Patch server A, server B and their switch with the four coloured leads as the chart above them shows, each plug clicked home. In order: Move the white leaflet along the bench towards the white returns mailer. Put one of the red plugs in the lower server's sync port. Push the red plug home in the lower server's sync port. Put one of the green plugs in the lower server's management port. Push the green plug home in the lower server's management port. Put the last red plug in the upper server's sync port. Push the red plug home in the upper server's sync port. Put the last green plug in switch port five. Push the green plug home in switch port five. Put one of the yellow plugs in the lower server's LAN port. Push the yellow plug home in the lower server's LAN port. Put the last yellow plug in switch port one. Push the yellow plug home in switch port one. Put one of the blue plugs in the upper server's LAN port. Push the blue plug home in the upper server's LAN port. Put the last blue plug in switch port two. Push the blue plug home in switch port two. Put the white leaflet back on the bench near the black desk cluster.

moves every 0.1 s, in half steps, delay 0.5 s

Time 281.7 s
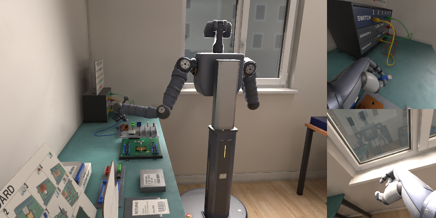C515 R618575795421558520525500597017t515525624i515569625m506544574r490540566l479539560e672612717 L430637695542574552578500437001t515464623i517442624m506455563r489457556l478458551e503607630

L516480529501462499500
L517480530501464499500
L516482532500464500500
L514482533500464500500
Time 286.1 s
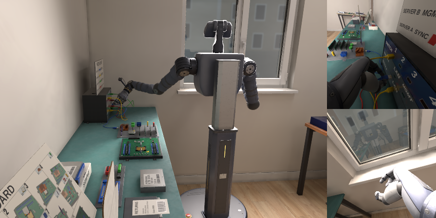C515 R618575795421558520525500597017t515525624i515569625m506544574r490540566l479539560e672612717 L402620740434574489484500599001t516464623i517442624m506455563r489457556l478458551e493586721

hold
hold
hold
L496498501
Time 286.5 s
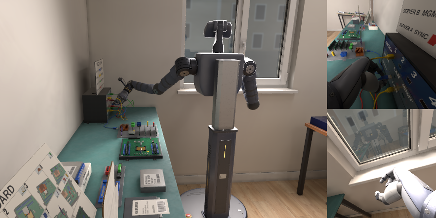C515 R618575795421558520525500597017t515525624i515569625m506544574r490540566l479539560e672612717 L402620740434574489484500599001t516464623i517442624m506455563r489457556l478458551e493586721

L491496502497498500500
L490498501
L493500498500500500500
L494500500
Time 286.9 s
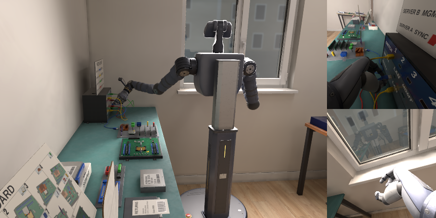C515 R618575795421558520525500597017t515525624i515569625m506544574r490540566l479539560e672612717 L402620740434574489484500599001t516464623i517442624m506455563r489457556l478458551e493586721

L494498500
L493498498
L493500498
L493502498
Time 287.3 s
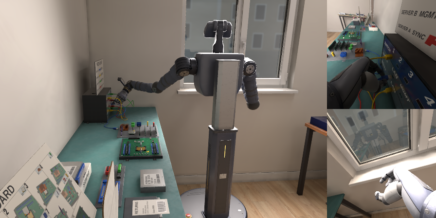C515 R618575795421558520525500597017t515525624i515569625m506544574r490540566l479539560e672612717 L401620740434574488483501599001t516464623i517442624m506455563r489457556l478458551e491584722

L494500500
hold
L496500498
hold
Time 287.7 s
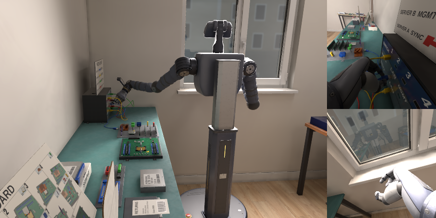C515 R618575795421558520525500597017t515525624i515569625m506544574r490540566l479539560e672612717 L399620740434574488483501599001t516464623i517442624m506455563r489457556l478458551e490583722

L497500500
hold
hold
L494500500
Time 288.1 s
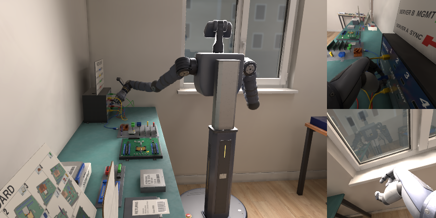C515 R618575795421558520525500597017t515525624i515569625m506544574r490540566l479539560e672612717 L399620740434574488483501599001t516464623i517441624m506455563r489457556l478458551e489582722

L492500500t506473488
L489500500
L486502499
L485502498
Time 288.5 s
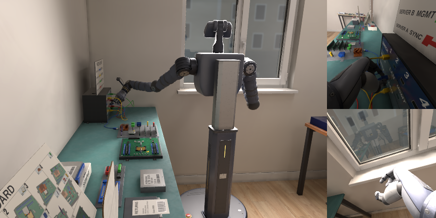C515 R618575795421558520525500597017t515525624i515569625m506544574r490540566l479539560e672612717 L399620740434574488483501599001t516464623i517441624m506455563r489457556l478458551e488581722

L485500498
L483500499
L480502499
L477502499
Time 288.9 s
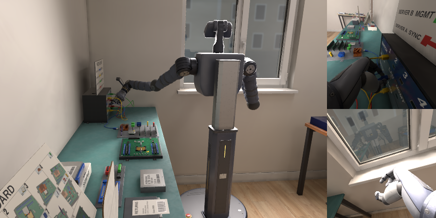C515 R618575795421558520525500597017t515525624i515569625m506544574r490540566l479539560e672612717 L398620740434574488483501599001t517464623i517441624m506455563r489457556l478458551e487579722

L476502498t503473487
hold
hold
hold
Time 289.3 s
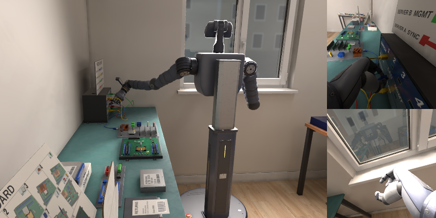C515 R619575795421558520525500597017t515525624i515569625m506544574r490540566l479539560e672612717 L397620740434574488483501599000t516463623i516441624m506455563r489457556l478458551e485577722

hold
L487504495t504481492i504523491
L492504494t501493498i501508498
L497504494t500501500i500499500
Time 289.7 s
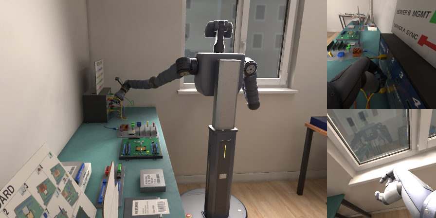C515 R619575795421558520525500597017t515525624i515569625m506544574r490540566l479539560e672612717 L396620740434574488483501599000t513462622i516439624m506455563r489457556l478458551e483575722

L502502496t500502500i499498500
Lt501503500i500497500
Lt501503500i500496500
Lt502511501i500494500m500501505r500502504l501502503
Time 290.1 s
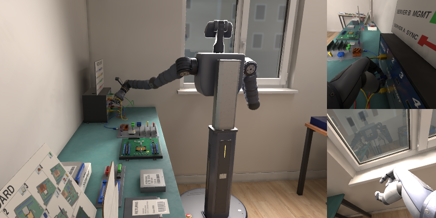C515 R619575795421558520525500597017t515525624i515569625m506544574r490540566l479539560e672612717 L396620740434574488483501599000t513462622i516439625m506455563r489457556l478458551e484575722

L501500499t502513501m500501506l500501503
L507502502t502509501i499497500m500500507r500502507l500501504
L510502505t501503501m500500506r500500504l500501502
L511502506m500500502r500500503l501502504
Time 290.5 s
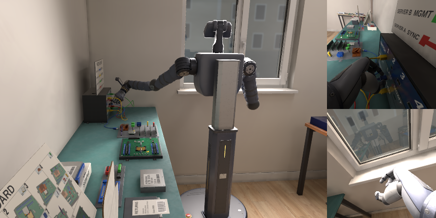C515 R618575795421558520524500597017t515525624i515569625m506544574r490540566l479539560e672612717 L396620739434574488483501599005t512466622i516435625m506455563r489457556l478458551e486579721

L513500505m500500502r500500502
L513502505m500500502r500500502l501501503
L513502505r500500502
L511502506m500500502r500500502l500500502
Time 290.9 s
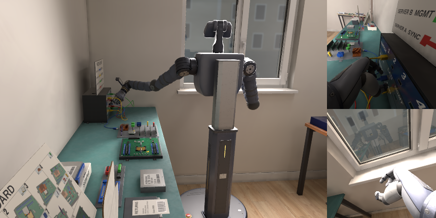C515 R618575795421558520524500597017t515525624i515569625m506544574r490540566l479539560e672612717 L397620740434574488483501599018t515477624i515431625m506456570r490459562l478459555e487580722

L511502506
L508500503r500501501
hold
Ll501500500
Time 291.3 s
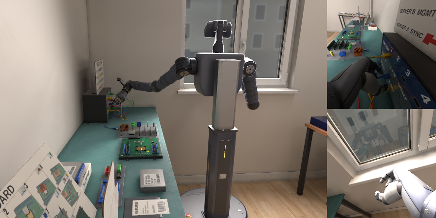C515 R618575795421558520525500597017t515525624i515569625m506544574r490540566l479539560e672612717 L400621741434574488483501599018t515476624i515430625m507456573r490459564l479461559e489582722

hold
Lt500496500i500502500
L497500500t500495500i500503500
hold
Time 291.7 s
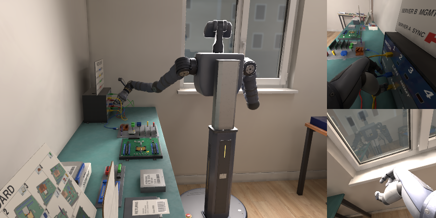C515 R618575795421558520525500597017t515525624i515569625m506544574r490540566l479539560e672612717 L402621742434574488483501599018t515476624i515430625m507456574r490459566l478461560e491583722

Lt500496500i500503500
L499500499t500496500i500503500
Li500503500
Lt500496500i500503500
Lt500496500i500503500
Lt500496500i500503500
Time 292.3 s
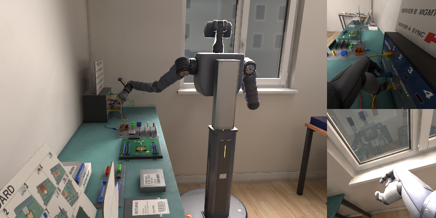C515 R618575795421558520525500597017t515525624i515569625m506544574r490540566l479539560e672612717 L401621742434574488483501599012t515472624i515433625m507456574r490460566l479461560e490582722

Lt500496500i500504500
Lt500496500i500504500
Lt500496500i501504500
Lt500496500i501505500
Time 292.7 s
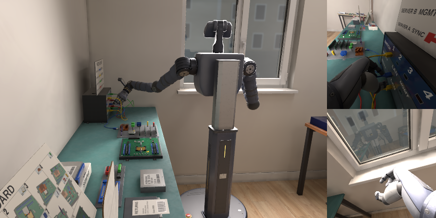C515 R618575795421558520525500597017t515525624i515569625m506544574r490540566l479539560e672612717 L401621742434574488483501599007t515468624i515436625m507456574r490460566l479461560e490582722

Lt500496500i501505500
Lt500496500i501506500
L499500501t500495500i501507500
L495500507t500495500i501508499
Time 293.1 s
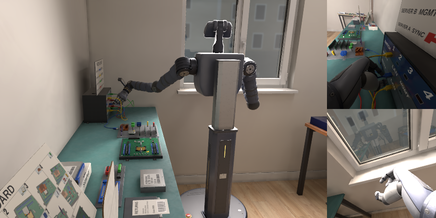C515 R618575795421558520525500597017t515525624i515569625m506544574r490540566l479539560e672612717 L401621742434574488483501599001t515463624i515439625m507456574r490460566l479461560e490582722

L493498510i500503499
L491500508501502501500t501494497i502513496
L488502505t502482492i504527490m500500498r500500498l500500498
L486500502t504472485i507539482m500500497r500500497l501500497
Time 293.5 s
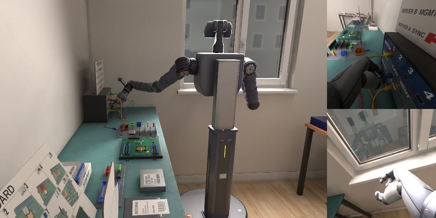C515 R618575795421558520525500597017t515525624i515569625m506544574r490540566l479539560e672612717 L401621741434574488483501599000t515459624i516441626m507456574r490460566l479461560e490583722

L484498501t505469483i507541479m500500497
L482498501m500500497r500500497l501499497
L479500501m500500497r500500497
L476500498i508539479m500500497l500500498
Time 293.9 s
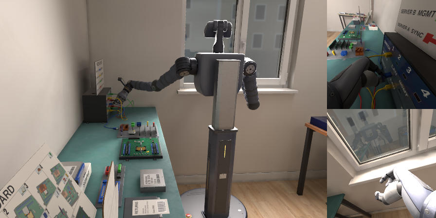C515 R618575795421558520525500597017t515525624i515569625m506544574r490540566l479539560e672612717 L401621742434574489484500599000t515455624i516441627m507456574r490460566l479461560e489580723

L473500497m500500497r500500497l500500498
L471502494m500500497l500500498
L468500492m500500497r500499497l500499498
R489498500 Lm500500497l500499498
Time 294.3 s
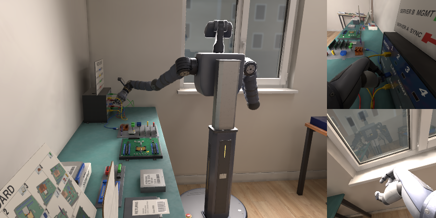C515 R619575795421558520525500597017t515525624i515569625m506544574r490540566l479539560e672612717 L400620743434574488483501599000t514454624i516443627m507456570r490460562l479461556e487578723

L475502499t504476486r500499498
R493500501 L476502500m500499498r500499498l500499498
hold
hold
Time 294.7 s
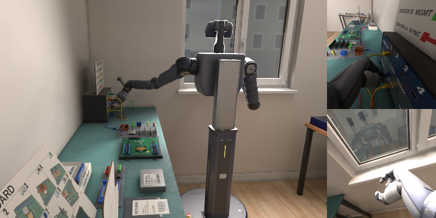C515 R619575795421557520525500597017t515525624i515569625m506544574r490540566l479539560e672612717 L399620743434574488483501599000t514454624i516443627m507456566r490460559l479460554e485576723

L482502498t502487492i506533486m500500502r500500502l501500501
L490502495t500509500i502510495m500502506r500501506l501501503
L497504494t500524502i500492498m500501507l501502507
L502504496t500527503i500489498m500501504l500501504
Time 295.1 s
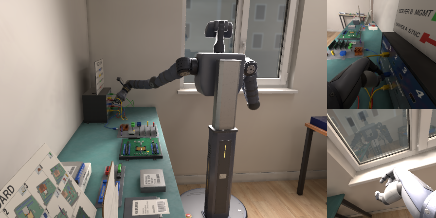C515 R619575795421557520525500597017t515525624i515569625m506544574r490540566l479539560e672612717 L399620742434574488483501598000t515449622i515439628m507455564r490459557l478459551e484575723

L503502497500502500500t499527503i499488498m500500502r500500502l500501503
Lt499510501i499490499m500500502r500500502l500500502
Lt500501500i500497500
Lt500497500i500501501m500500502r500500502l500500502
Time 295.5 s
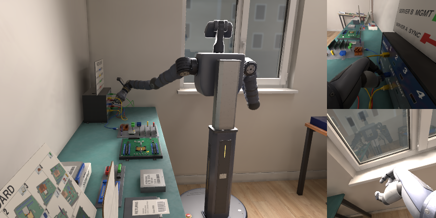C515 R618575795421558520524500597017t515525624i515569625m506544574r490540566l479539560e672612717 L399620742434574488483500599000t516451621i515441627m507456567r490459560l479459553e487579722

Li500503501m499500503r500500502
hold
L506492500
L513480502m500500501
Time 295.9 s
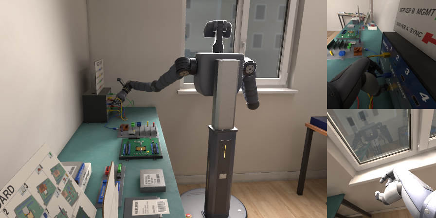C515 R618575795421558520524500597017t515525624i515569625m506544574r490540566l479539560e672612717 L399621741434574489484500599021t515478624i515429624m507456570r490460563l479461557e489581722

L522464504
L532448506500502500500
L539434507500508500500
L546422506499518501500
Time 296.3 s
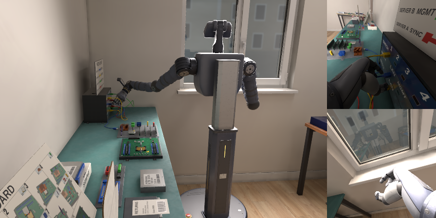C515 R618575795421558520525500597017t515525624i515569625m506544574r490540566l479539560e672612717 L399621741434574489484500599017t515476624i515430625m506457574r490460565l478461559e489582722

L551416505499526501500
L549412504500530500500
L541416503500530500500
L530426503499526501500
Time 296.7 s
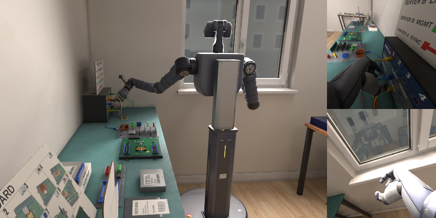C515 R618575795421558520525500597017t515525624i515569625m506544574r490540566l479539560e672612717 L404613742434574490485500599017t515476624i515430625m506457574r490460566l478461559e494585723

L521440502499520501500
L515452502500516500500
L510466502500512500500
L506476500500506500500
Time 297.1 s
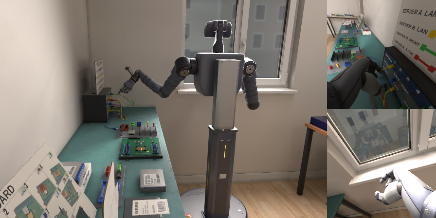C515 R618575795421558520525500597017t515525624i515569625m506544574r490540566l479539560e672612717 L415595744433574502503500600017t515476624i515430625m506457574r490460566l478461559e504593722

R500500500 L504486499500504500500
L503492500
hold
hold
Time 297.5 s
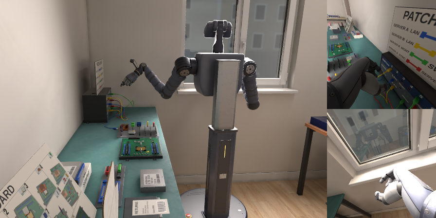C515 R618575795421558520525500597017t515525624i515569625m506544574r490540566l479539560e672612717 L420581745434574514521500598017t515476624i515430625m506457574r490460566l478461559e507595723

hold
B500500501
B500500505
B501500512
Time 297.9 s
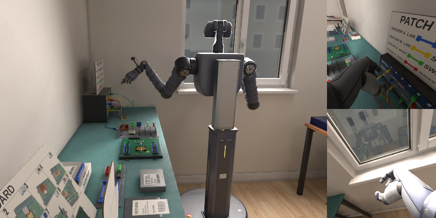C515 R618575795421558520525500597017t515525624i515569625m506544574r490540566l479539560e672612717 L421578745434574516524500597017t515476624i515430625m506457574r490460566l478461559e507594723

B501500519
B501500524
R497500500 L497500497 B501500530
B502500536
B502500541
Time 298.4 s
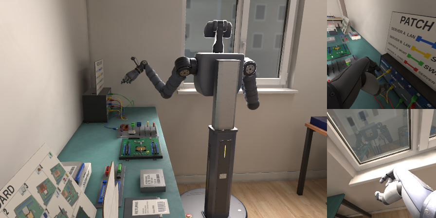C515 R617575795421558520524500597017t515525624i515569625m506544574r490540566l479539560e672612718 L421578744434574515523500597017t515476624i515430625m506457574r490460566l478461559e507594723

B502500545
B502500551
R499498499 L500500497 B503500556
B503500560
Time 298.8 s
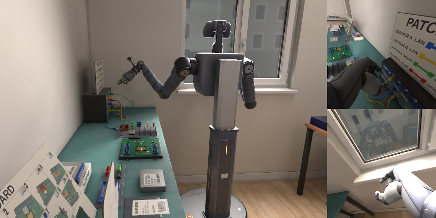C515 R605575797419558513516500599017t515525624i515569625m506544574r490540566l479539560e666612726 L414578730433574510515500599017t515476624i515430625m506457574r490460566l478461559e501594714

R497500500 B503500564
L499500499 B503500568
B504500572
B504500575
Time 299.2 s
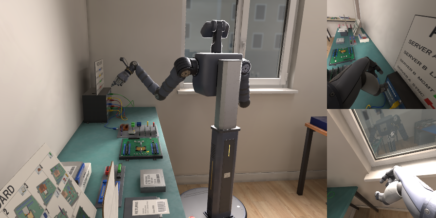C515 R585575799418558501501500600017t515525624i515569625m506544574r490540566l479539560e654612738 L406578704433574500500500600017t515476624i515430625m506457574r490460566l478461559e494594701

B504500578
B503500580
B504500582
B504500583
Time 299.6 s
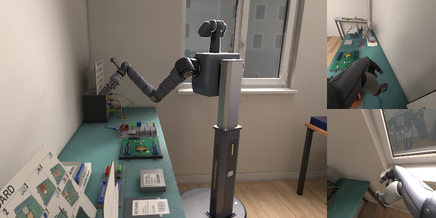C515 R557575796420558485481500598017t515525624i515569625m506544574r490540566l479539560e637612750 L400578667434574486480500598017t515476624i515430625m506457574r490460566l478461559e487594681

B504500584
B504500585
L501500499 B504500586
B504500585
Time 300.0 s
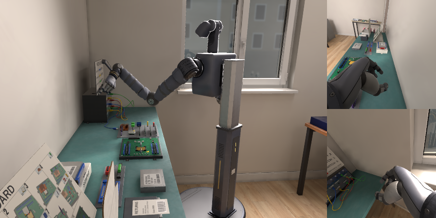C515 R525575785426558466459500591017t515525624i515569625m506544574r490540566l479539560e613612760 L404578623439574471458500591017t515476624i515430625m506457574r490460566l478461559e485594656

B504500584
B504500583
B504500582
B504500580
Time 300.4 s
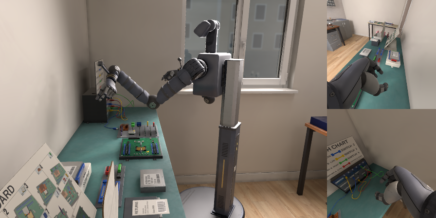C515 R495575765437558448437500577017t515525624i515569625m506544574r490540566l479539560e587612763 L419578577448574457436500577017t515476624i515430625m506457574r490460566l478461559e489594631

B504500577
B504500574
B504500571
B504500568
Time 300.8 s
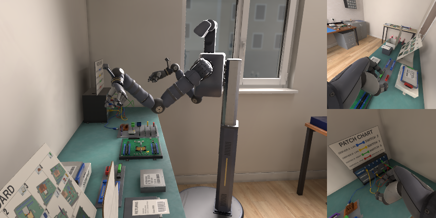C515 R471575739452558434419500559017t515525624i515569625m506544574r490540566l479539560e561612760 L445578538461574445419500558017t515476624i515430625m506457574r490460566l478461559e499594607

B503500563
L499498501 B503500559
B503500554
B502500549
